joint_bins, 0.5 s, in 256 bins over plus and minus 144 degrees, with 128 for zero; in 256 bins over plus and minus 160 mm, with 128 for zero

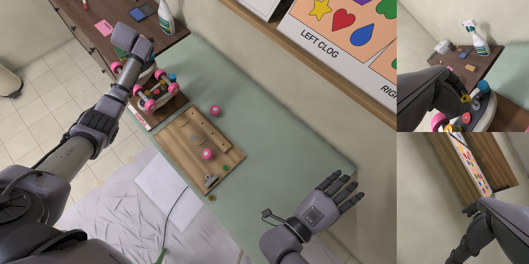R joints -26 0 136 123 21 -151, 444 -255 299, 75 -49 -44, 58 16 80, 96, tips 15 -12 123, 26 105 124, 5 106 125, -16 106 122, -40 102 103. L joints 32 27 61 -2 -67 43, 588 588 191, 0 0 -100, -61 -79 0, 14, tips 15 -31 124, 22 -61 126, 5 -60 125, -12 -43 55, -28 -40 51. Torso joints 602. Base. Head 33 69. Camera 207 30 869, 30 20 -93, 54 -84 0

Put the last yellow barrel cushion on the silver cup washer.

128 128 128 128 128 128 255 128 128 128 128 128 128 128 128 128 128 128 128 128 128 128 128 128 126 128 130 128 1 128 128 128 128 128 128 128 128 128 128 128 128 128 128 128 128 128 128 128 128 128
